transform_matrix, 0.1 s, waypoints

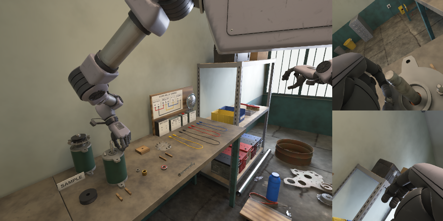R 544 -221 428, 71 29 -65, 60 24 76, 36, tips 15 22 124, 23 73 126, 5 73 125, -11 40 66, -27 38 59. L 218 556 154, 0 0 -100, 32 95 0, 2, tips 15 -33 108, 22 -57 109, 5 -44 72, -11 -40 64, -27 -38 57. Base. Camera -386 118 556, 91 29 -29, 29 -96 -6
right matrix: -0.377 0.600 0.706 0.544 0.926 0.244 0.287 -0.221 0.000 0.762 -0.648 0.428; gripper: 0.036; thumb: 0.015 0.022 0.124; index: 0.023 0.073 0.126; middle: 0.005 0.073 0.125; ring: -0.011 0.040 0.066; little: -0.027 0.038 0.059
left matrix: -0.946 0.323 -0.002 0.218 0.323 0.946 0.001 0.556 0.002 0.000 -1.000 0.154; gripper: 0.002; thumb: 0.015 -0.033 0.108; index: 0.022 -0.057 0.109; middle: 0.005 -0.044 0.072; ring: -0.011 -0.040 0.064; little: -0.027 -0.038 0.057
base: 0.000 0.000 0.000

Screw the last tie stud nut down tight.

right matrix: -0.378 0.600 0.705 0.544 0.926 0.245 0.289 -0.221 0.001 0.762 -0.648 0.429; thumb: 0.015 0.021 0.124; ring: -0.012 0.040 0.065; little: -0.027 0.037 0.058
left matrix: -1.000 -0.010 0.001 0.220 -0.010 1.000 -0.004 0.557 -0.001 -0.004 -1.000 0.155; gripper: 0.000; thumb: 0.016 -0.041 0.106; index: 0.022 -0.052 0.107; middle: 0.005 -0.044 0.071; ring: -0.011 -0.040 0.062
base: 0.000 0.000 -0.001
